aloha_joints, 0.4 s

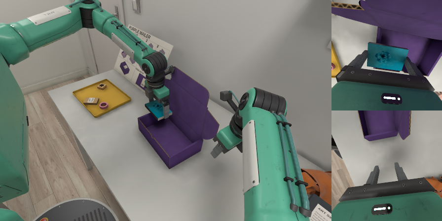R joints 88 48 -86 95 100 -82 -50, 620 -226 200, -3 27 -96, 99 10 0, 46. L joints 98 30 -109 103 88 -73 78, 578 108 126, 8 1 -100, 10 -99 0, 107. Torso joints 641. Base. Camera 294 -460 660, 37 66 -65, 88 -47 2
[1.703, 0.530, -1.909, 1.798, 1.538, -1.266, 1.368, 0.98, 1.529, 0.842, -1.503, 1.653, 1.753, -1.431, -0.876, 0.42, 0.641, 0.000, 0.000, 0.000]

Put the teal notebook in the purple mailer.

[1.671, 0.292, -1.869, 1.633, 1.564, -1.282, 1.441, 0.96, 1.529, 0.842, -1.503, 1.654, 1.753, -1.431, -0.875, 0.42, 0.640, 0.000, 0.000, 0.000]
